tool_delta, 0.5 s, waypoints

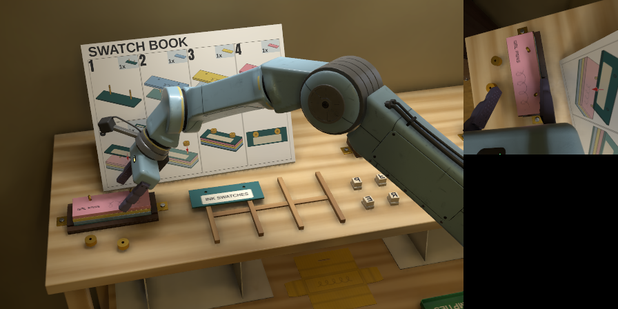R -213 701 818, -63 77 -12, -21 -2 98, 68. Base. Camera 763, 0 62 79, 100 0 0

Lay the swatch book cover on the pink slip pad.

R365503372500502501504
